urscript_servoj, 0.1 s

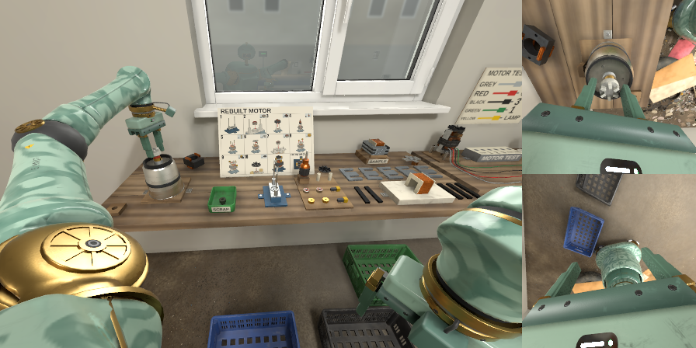R joints 127 11 -100 111 -101 93 -111, 411 13 123, 1 0 -100, 0 -100 0, 110. L joints 66 99 -36 55 135 -133 -44, 301 759 178, -1 0 -100, -78 -62 1, 44. Torso joints 181. Base. Head 50 32. Camera 198 69 454, 54 65 -53, 77 -64 0
servoj([2.2196, 0.1896, -1.7427, 1.9391, -1.7591, 1.6204, -1.9407]) # right
rq_move(0) # right
servoj([1.1481, 1.7250, -0.6303, 0.9661, 2.3603, -2.3203, -0.7624]) # left
rq_move(153) # left
set_torso([0.181])
set_base([0.000, 0.000, 0.0000])
set_head([0.8727, 0.5583])

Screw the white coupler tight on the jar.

servoj([2.2194, 0.1890, -1.7428, 1.9382, -1.7591, 1.6204, -1.9410]) # right
servoj([1.0176, 1.7482, -0.5673, 0.9531, 2.3898, -2.2690, -0.2950]) # left
set_base([0.000, 0.000, -0.0003])
